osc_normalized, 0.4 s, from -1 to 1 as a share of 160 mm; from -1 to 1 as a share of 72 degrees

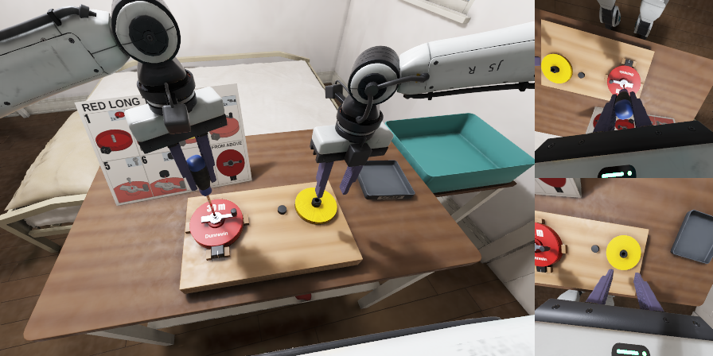R 424 -199 950, 0 0 -100, 2 -100 0, 48. L 440 80 1015, 1 0 -100, -40 92 0, 29. Base. Head -8 50. Camera 146 -11 1349, 64 -9 -77, -14 -99 0

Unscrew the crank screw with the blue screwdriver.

[0.000, 0.000, 0.000, 0.000, 0.000, 0.000, 0.24, -0.001, 0.000, 0.001, -0.001, 0.000, 0.648, 0.67, 0.000, 0.000, 0.000, 0.000, 0.000]
